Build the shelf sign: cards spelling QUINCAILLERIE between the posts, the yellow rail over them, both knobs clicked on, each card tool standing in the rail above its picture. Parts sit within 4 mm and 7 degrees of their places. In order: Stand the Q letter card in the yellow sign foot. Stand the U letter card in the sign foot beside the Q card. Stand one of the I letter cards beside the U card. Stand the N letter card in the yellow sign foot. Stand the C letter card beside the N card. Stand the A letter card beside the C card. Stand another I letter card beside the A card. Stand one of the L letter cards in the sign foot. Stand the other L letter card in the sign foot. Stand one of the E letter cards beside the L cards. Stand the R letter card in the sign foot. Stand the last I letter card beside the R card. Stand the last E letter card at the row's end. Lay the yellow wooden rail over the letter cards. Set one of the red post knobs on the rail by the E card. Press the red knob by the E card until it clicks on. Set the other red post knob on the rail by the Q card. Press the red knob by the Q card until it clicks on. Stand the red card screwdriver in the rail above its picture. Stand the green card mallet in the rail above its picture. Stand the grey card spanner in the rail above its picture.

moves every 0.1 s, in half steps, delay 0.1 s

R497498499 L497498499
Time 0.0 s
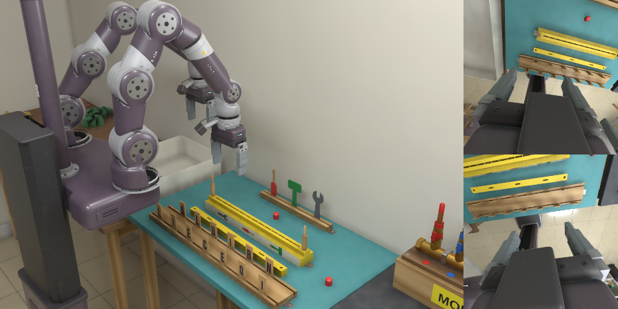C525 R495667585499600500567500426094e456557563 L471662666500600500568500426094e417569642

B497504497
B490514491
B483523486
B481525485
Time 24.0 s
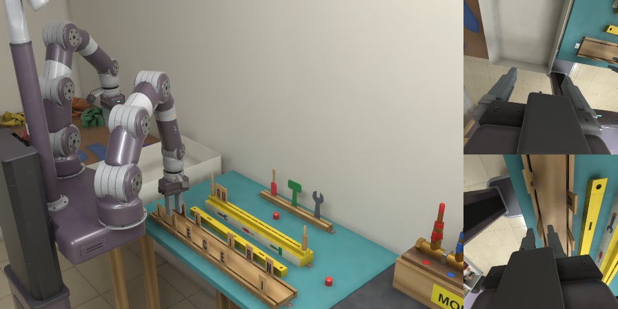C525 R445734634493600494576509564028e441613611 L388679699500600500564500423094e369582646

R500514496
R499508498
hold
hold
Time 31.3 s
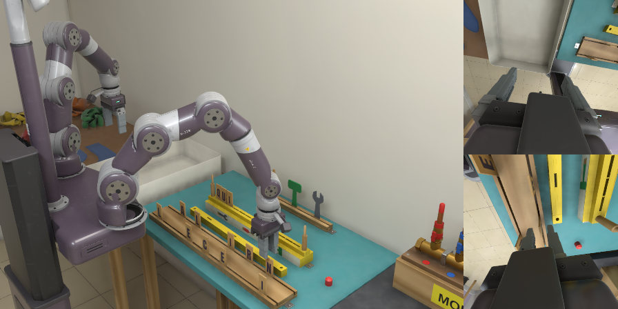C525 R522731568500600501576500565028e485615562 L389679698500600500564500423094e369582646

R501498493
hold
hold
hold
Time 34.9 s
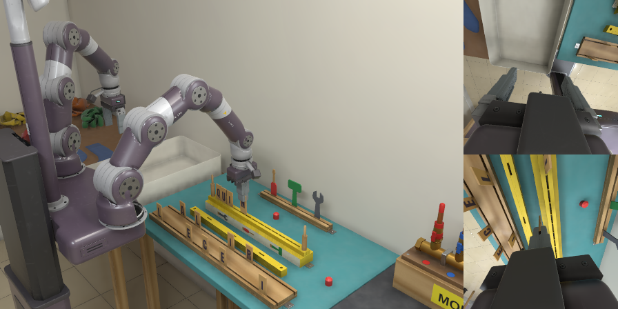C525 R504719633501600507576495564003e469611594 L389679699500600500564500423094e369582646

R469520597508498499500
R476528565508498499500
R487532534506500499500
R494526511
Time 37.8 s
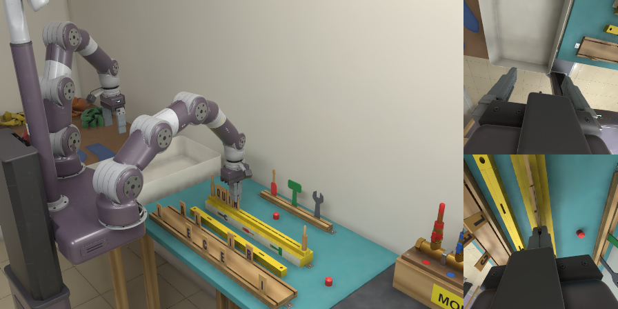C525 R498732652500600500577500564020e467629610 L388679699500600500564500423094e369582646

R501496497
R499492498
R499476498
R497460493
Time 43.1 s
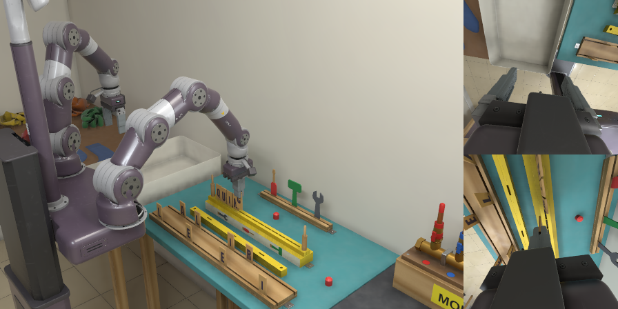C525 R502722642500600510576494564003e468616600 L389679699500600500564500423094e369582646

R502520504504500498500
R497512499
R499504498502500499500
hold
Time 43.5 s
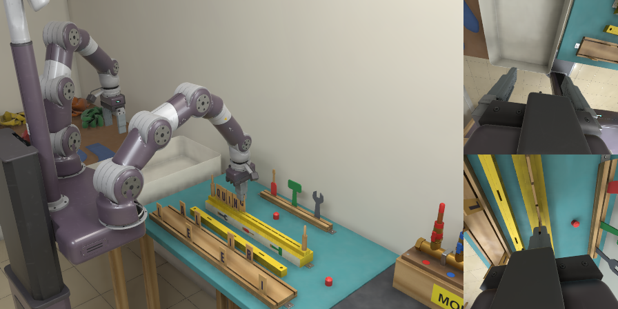C525 R503727645501599512576491564003e470620602 L388679699500600500564500423094e369582645

R499498498
hold
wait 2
R499504498
R499508498
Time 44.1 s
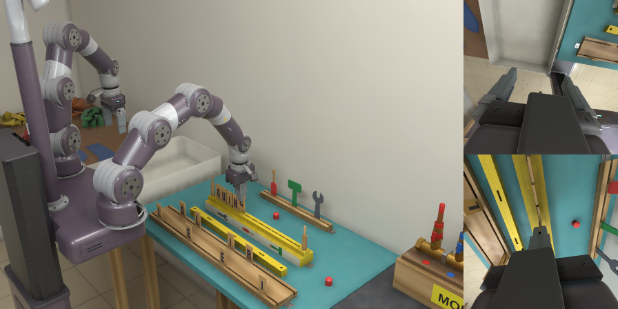C525 R503727645502599513576491564003e469620602 L389679699500600500564500423094e369582646

R499508498
R498506496
R494506492
R491504489
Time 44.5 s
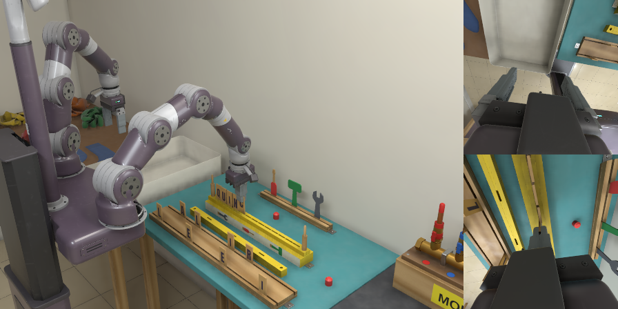C525 R503728645502599513576490564003e470621602 L388679699500600500564500423094e369582646

R495504489
R506504493
R506506495496500502500
R504508498494500501500
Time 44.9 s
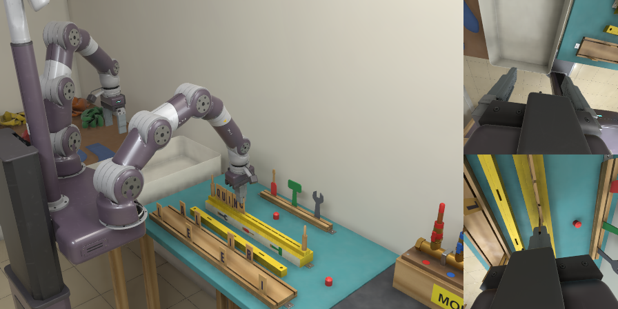C525 R503729644502599513576490564003e470621602 L389679699500600500564500423094e369582646

R501516506483500501500
R500520511477500503500
R501514508484502503500
R501504502
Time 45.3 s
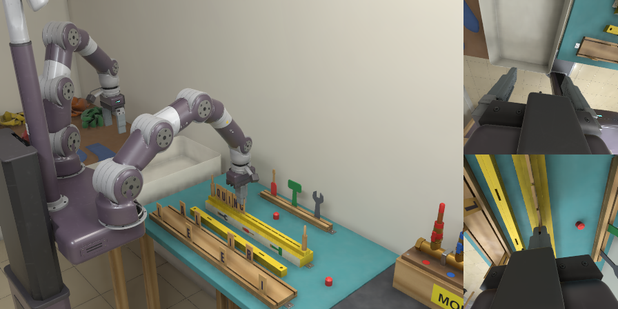C525 R503732645499600503576499565003e470627606 L388679699500600500564500423094e369582646

hold
hold
R499500498500500500525
hold
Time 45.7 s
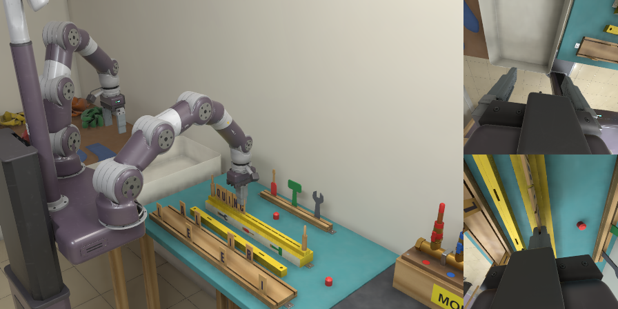C525 R504732646500600500577500564003e470628607 L388679699500600500564500423094e369582645

R499498498
R499496498
R499492498
R499476498
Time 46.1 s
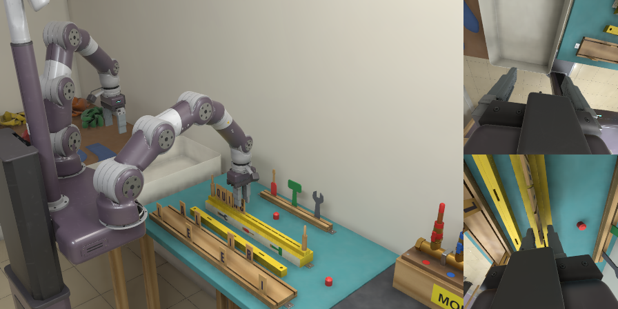C525 R504732646499600500577501564028e470628607 L389679699500600500564500423094e369582646

R495460498
R476460500
R451472504
R423490508
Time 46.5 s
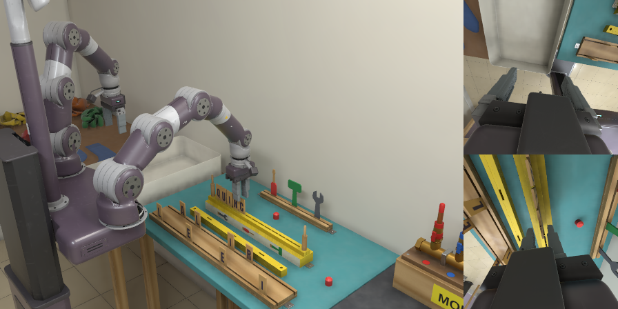C525 R502726646500600500577500564028e468623606 L389679699500600500564500423094e369582646

R402506511
R393514510
R393514510
R393514510
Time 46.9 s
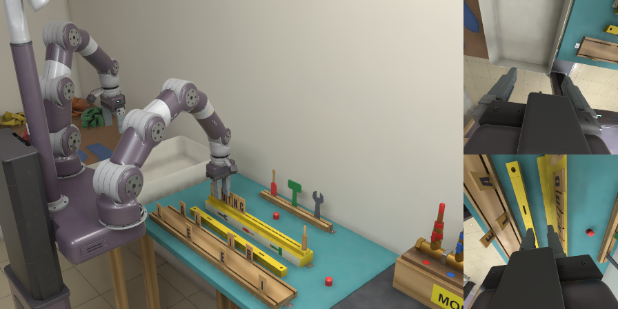C525 R484726648500600500577500564028e458618609 L388679699500600500564500423094e369582646

R396514511
R397514511
R407512508501498502500
R430510505
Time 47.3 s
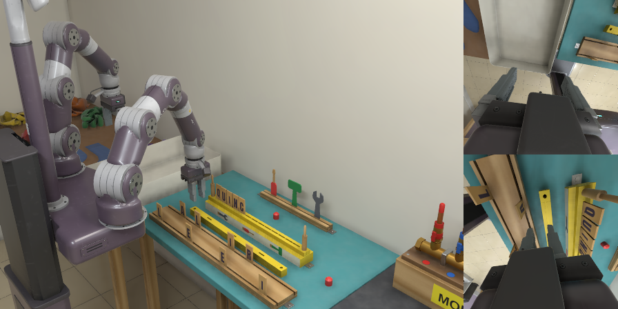C525 R462729651500600500577500564028e447616613 L388679699500600500564500423094e369582646

R453506503
R475502502
R487500499
hold
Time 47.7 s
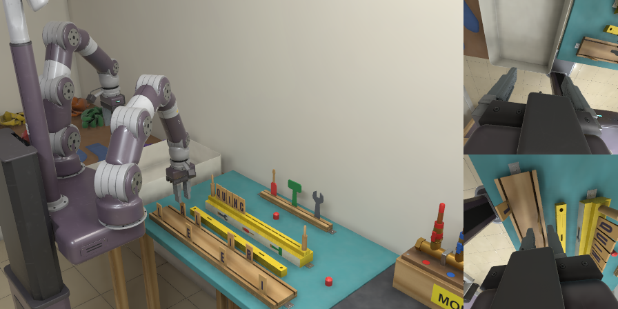C525 R451731652500600500576500565028e441616615 L388679699500600500564500423094e369582646

R497498499
hold
hold
hold
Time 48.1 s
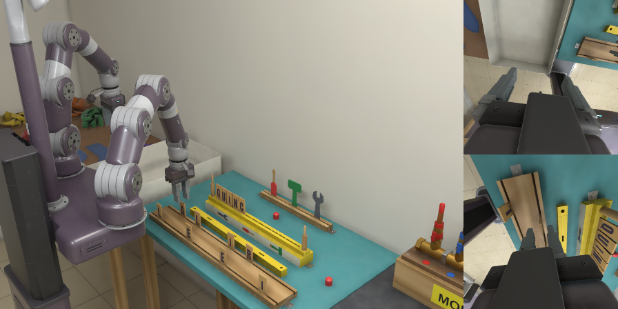C525 R450731653500600500576500565028e440616615 L388679699500600500564500423094e369582646

R501514497
R499530498
R499532498
R499524498
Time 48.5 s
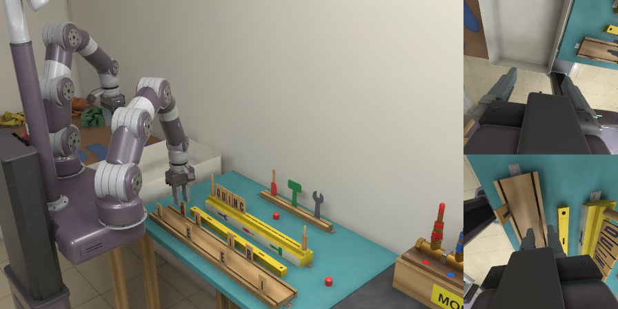C525 R450735653500600500576501565028e440619616 L388679699500600500564500423094e369582646

R501516497
R500508496
R498502496
R498500496
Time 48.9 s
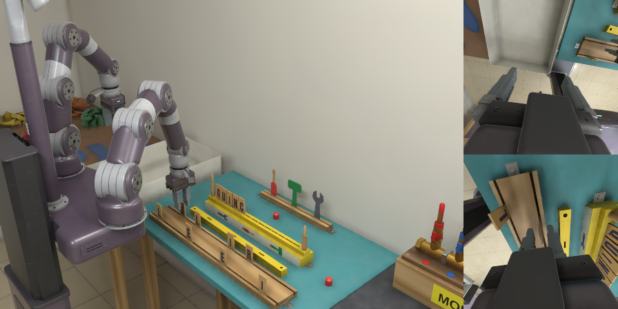C525 R450738653500600500576500565028e441622617 L388679699500600500564500423094e369582646

hold
R501498497500502500472
hold
R499498498500500500500
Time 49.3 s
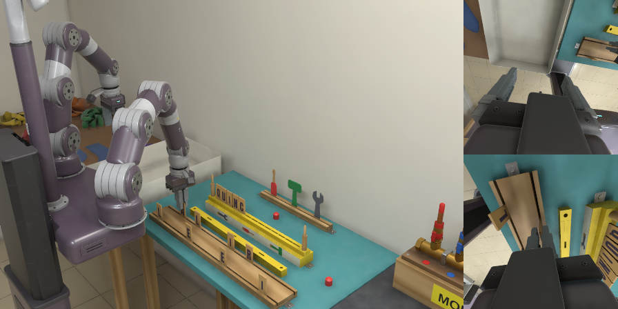C525 R450738653500600500577500564003e441622618 L388679699500600500564500423094e369582646

hold
R499496498
R500476496
R502450495
R508420494
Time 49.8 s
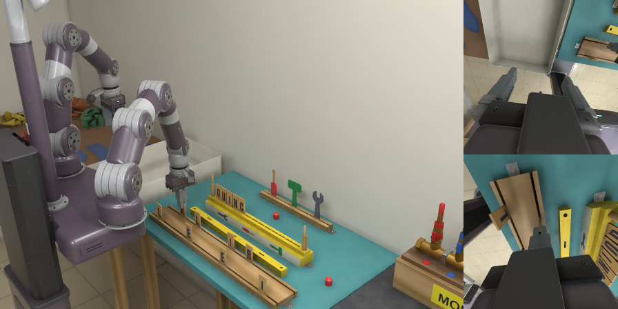C525 R450737653500600500577501564003e441621617 L388679699500600500564500423094e369582646

R519406489
R545416478502500499500
R572444466504500498500
R593472459504500498500
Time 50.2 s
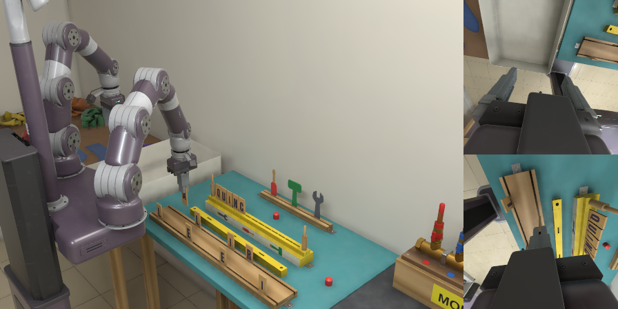C525 R455720651500600501577500564003e441609609 L388679699500600500564500423094e369582646

R601492457504500498500
R604502454504500498500
R603502452504500498500
R603502452505500498500
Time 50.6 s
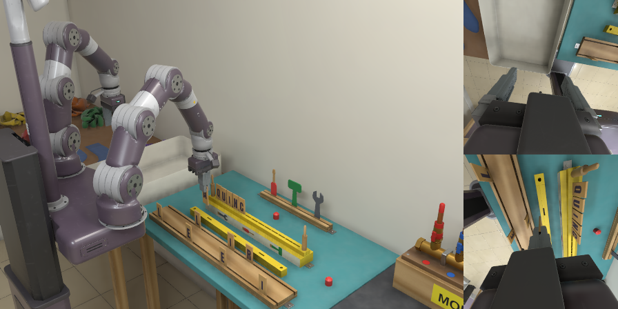C525 R475717642500600504576498564003e452606602 L389679699500600500564500423094e369582646

R603502456
R604506467505500496500
R599510482505500498500
R581520505507500497500
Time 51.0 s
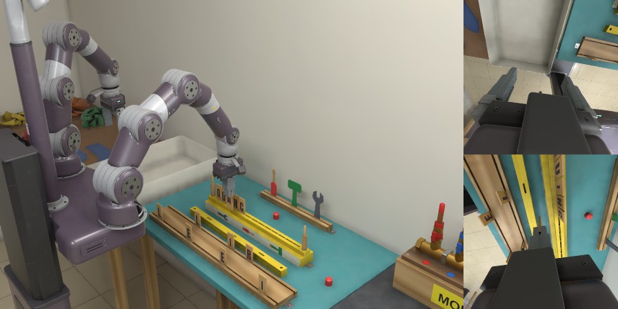C525 R495718634500600507576495564003e464609596 L388679699500600500564500423094e369582646

R559528524507500497500
R532534523
R513532514504500498500
R502524505
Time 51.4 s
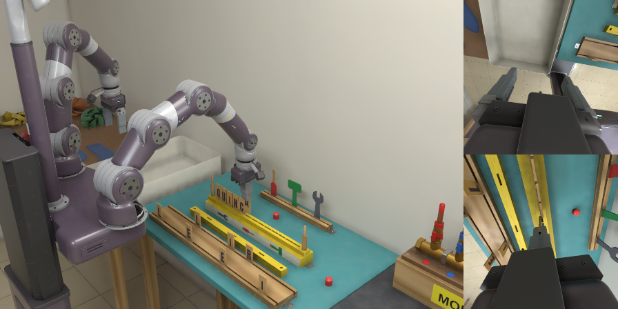C525 R508723637501599511576492564003e471617597 L389679699500600500564500423094e369582646

R500514500
R499506498
hold
hold
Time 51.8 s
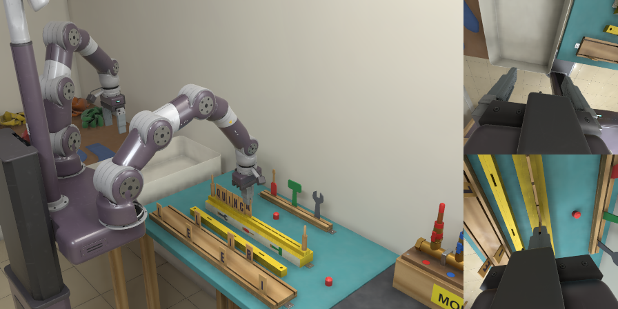C525 R509727638501599512576491564003e473620598 L388679699500600500564500423094e369582645

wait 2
R499502498
R497508499
R497508499
R497506499
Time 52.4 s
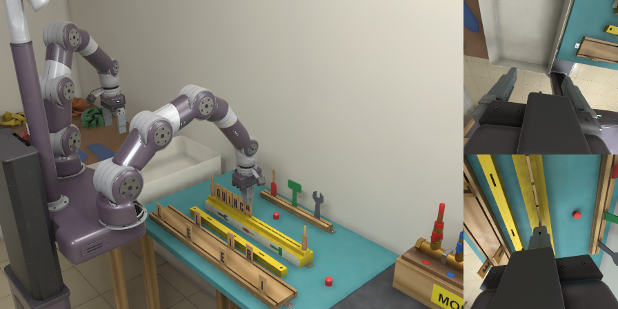C525 R509728638501599512576491564003e473621598 L389679699500600500564500423094e369582646

R493504494502500499500
R489504490
R496504491
R506504495
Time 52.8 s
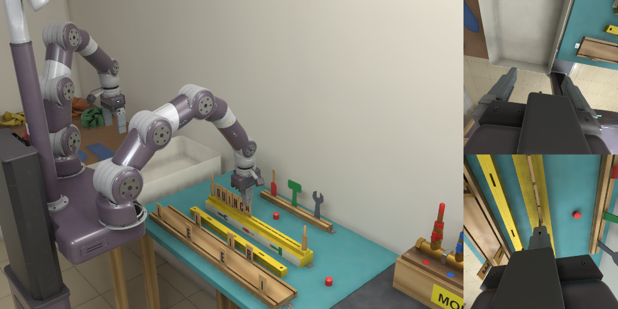C525 R508728638503599513576489564003e472620598 L389679699500600500564500423094e369582646

R507506497495500502500
R504508500492500501500
R501516506485500500500
R500520509479500503500
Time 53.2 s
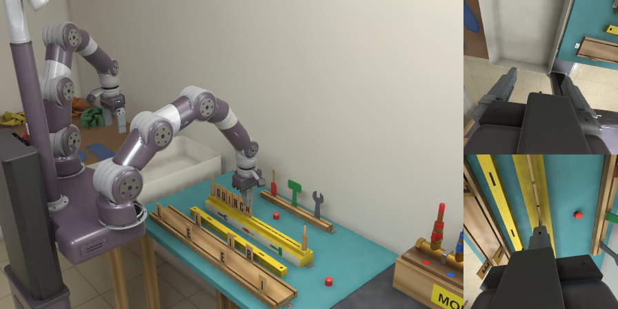C525 R509729638501599510576493564003e473622599 L388679699500600500564500423094e369582646

R499512507486500502500
R501502502494500501500
hold
hold
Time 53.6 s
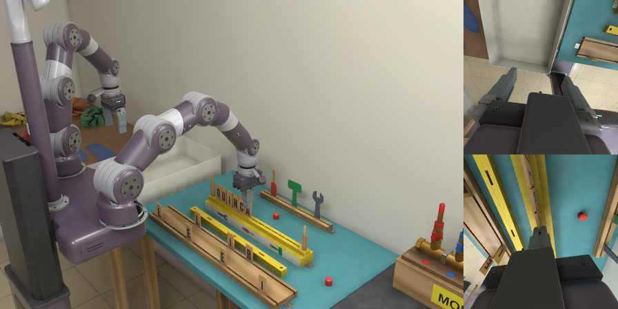C525 R509732640499600500576501565003e473627603 L389679699500600500564500423094e369582646

R499500498502500499525
hold
R499498498500500500500
hold
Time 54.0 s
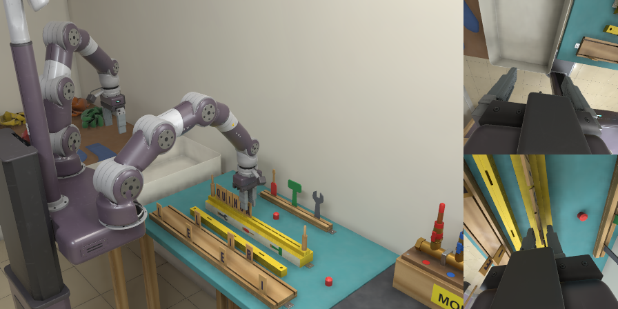C525 R509732640500600500576500565028e473627603 L389679699500600500564500423094e369582646

R499494498
R499478498
R498460495
R490460478
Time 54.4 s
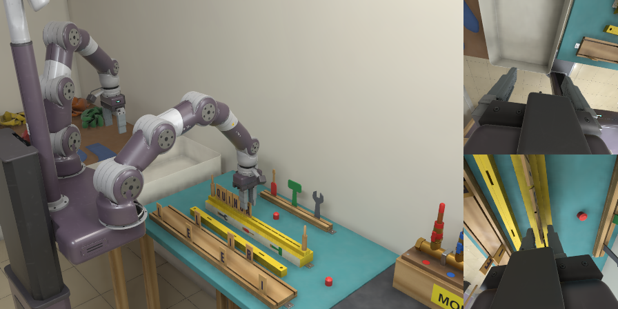C525 R509731640500600500576500565028e473626603 L389679699500600500564500423094e369582645

R482474454
R473494429
R467508412
R461516402
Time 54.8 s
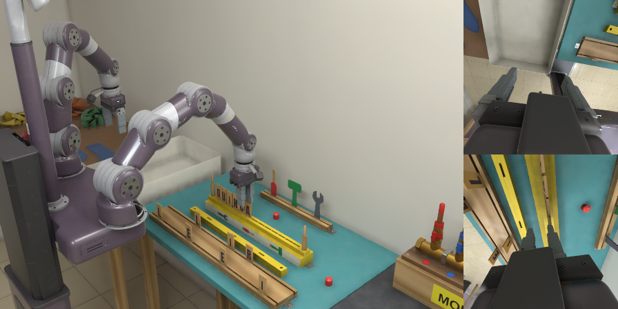C525 R506725632500600501576500565028e471618598 L388679699500600500564500423094e369582646

R461518402
R462518405e505476467 Le501502502
R465516412
R473512435
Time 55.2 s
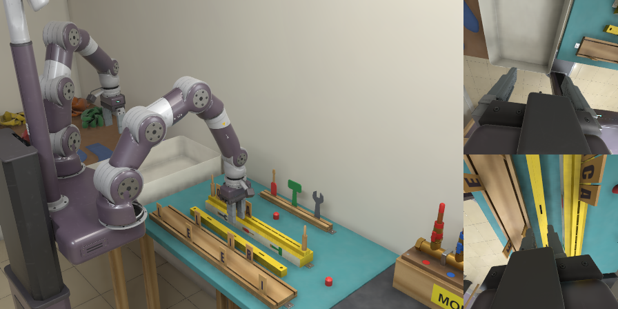C525 R498729612500600501576500565028e471611590 L388679699500600500564500423094e369582646

R484508459
R489504476
R494500487
hold
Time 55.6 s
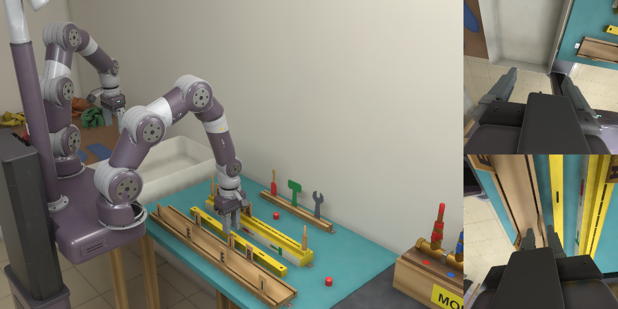C525 R494731602500600501576500565028e472610586 L389679699500600500564500423094e369582646

R498498496
hold
hold
hold
R499514498
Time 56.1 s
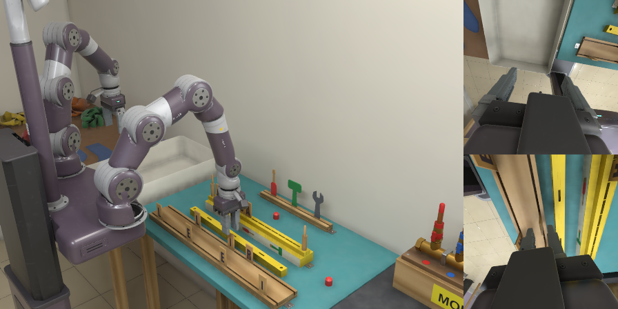C525 R494731601500600500576500565028e471610585 L389679699500600500564500423094e369582646

R499530498
R499532498
R500524500499502498500
R497516499
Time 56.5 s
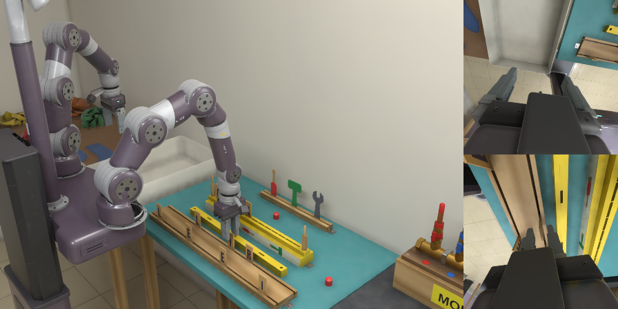C525 R494736601499600500576500565028e474613587 L389679699500600500564500423094e369582646

R497510499500500500500
hold
hold
hold
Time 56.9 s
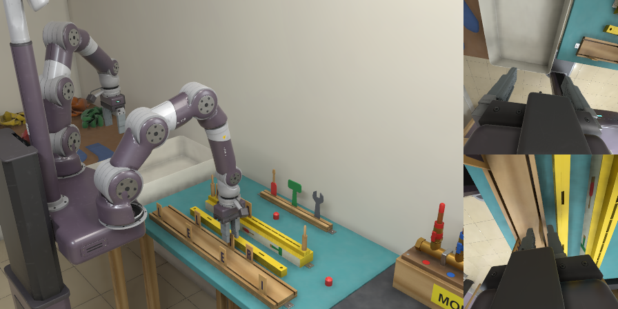C525 R493739601499600500577501564028e475616588 L389679699500600500564500423094e369582646

R499498498500500500472
hold
hold
hold
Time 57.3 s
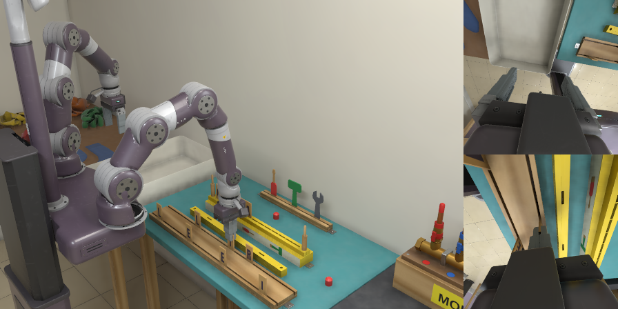C525 R493738601499600500577501564003e475615588 L389679699500600500564500423094e369582646

R499486498
R499462498
R502434504
R508410512502500499500
